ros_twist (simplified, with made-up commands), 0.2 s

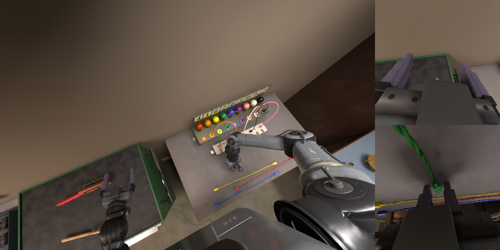R 133 -336 23, -48 -5 -87, 9 -100 0, 26. L 351 247 350, 91 -12 -40, -21 -96 -18, 94. Base. Head -25 68. Camera 211 -24 989, 33 -15 -93, -42 -91 0

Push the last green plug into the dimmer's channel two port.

right_twist: {linear: {x: 0.002, y: 0.001, z: -0.017}, angular: {x: 0.00, y: 0.00, z: 0.00}}
right_gripper: {position: 0.026}
left_twist: {linear: {x: 0.000, y: 0.000, z: 0.000}, angular: {x: 0.00, y: 0.00, z: 0.00}}
left_gripper: {position: 0.094}
cmd_vel: {linear: {x: 0.000, y: 0.000}, angular: {z: 0.00}}
head: {pan: 0.00, tilt: 0.00}
